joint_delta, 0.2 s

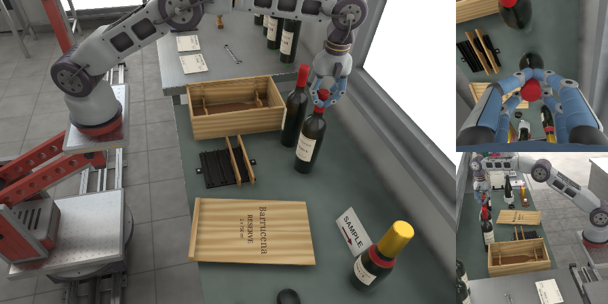R joints 22 51 43 0 86 -11, 948 -274 298, 0 0 -100, 98 -19 0, 0, tips 20 -5 144, 18 7 145, -18 5 144, -18 -8 145. Torso joints 443. Base. Camera 537 -917 835, 14 67 -73, 98 -20 1

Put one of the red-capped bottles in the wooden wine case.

R500498503500499500500t498517489i500470481m500473482r500530481 B500500500
